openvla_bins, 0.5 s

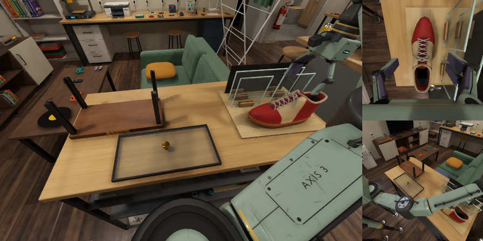R 416 -131 497, -17 69 70, -13 -72 68, 106. Base. Head 6 47. Camera 468, 0 -69 -73

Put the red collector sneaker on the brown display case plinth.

127 164 165 129 130 129 208 128 128 128 128 128
